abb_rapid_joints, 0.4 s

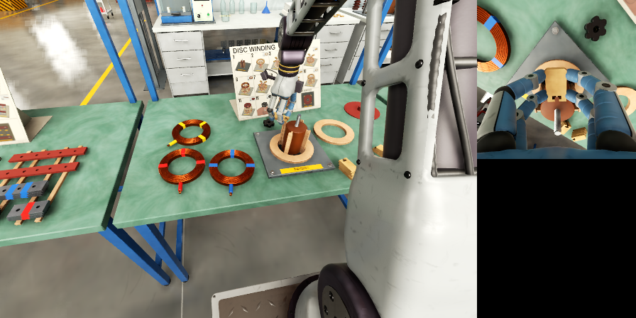R joints 7 30 98 0 53 39, 847 -68 984, 0 0 -100, 70 -72 -1, 26, tips 19 -22 146, 18 20 146, -18 21 146, -18 -21 146. Torso joints 402. Base. Camera 294 176 1374, 68 -12 -72, -17 -99 0
MoveAbsJ [7.0,29.5,97.7,0.2,53.1,38.7], vmax, fine, tool0;
g_MoveTo 26.0;
Set_thumb [18.6,-21.7,146.4];
Set_index [18.4,20.2,146.3];
Set_middle [-18.4,20.9,146.3];
Set_ring [-18.4,-21.1,146.3];
Set_torso [401.6];
Set_base [0.0,0.0,0.0];

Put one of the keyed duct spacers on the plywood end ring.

MoveAbsJ [7.0,30.4,98.1,0.2,51.7,39.0], vmax, fine, tool0;
g_MoveTo 11.0;
Set_thumb [18.6,-3.4,139.4];
Set_index [18.4,-6.0,134.6];
Set_middle [-18.4,-5.3,135.5];
Set_ring [-18.4,5.4,135.4];
Set_base [0.0,-0.2,0.0];
